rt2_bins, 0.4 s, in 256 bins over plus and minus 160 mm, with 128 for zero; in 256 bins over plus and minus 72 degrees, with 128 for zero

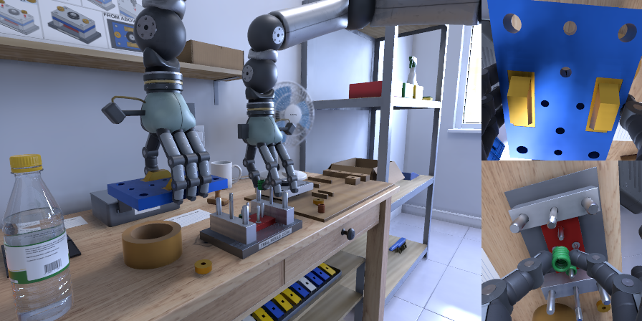R 511 26 874, -1 -1 -100, -98 17 0, 12, tips 0 -16 145, 23 78 145, 0 13 146, -23 78 145. L 514 257 912, 0 -1 -100, 100 -1 0, 103, tips 0 62 145, 23 -59 147, 0 -59 147, -23 -59 147. Base. Camera 116 492 1017, 69 -70 -15, -71 -70 -2

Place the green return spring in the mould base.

0 128 128 116 128 128 128 255 128 128 128 128 128 128 128 128 128 128 128 128 128 128 128 128 128 128 75 128 128 128 128 128 128 128 128 128 128 128 128 128 128 128
